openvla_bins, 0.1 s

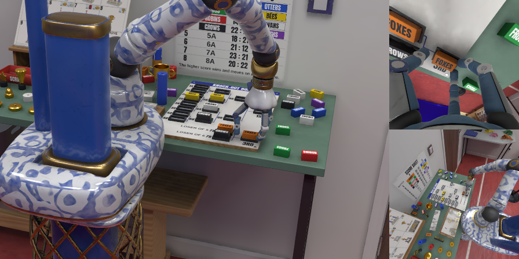R 185 13 1698, -5 90 43, 96 15 -22, 45, tips 0 -60 147, 14 8 147, -14 8 147. Base. Camera 764, 4 -90 -43

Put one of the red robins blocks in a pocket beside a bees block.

130 124 125 128 128 128 81 128 128 128 128 128 128 128 128 128 128 128 128
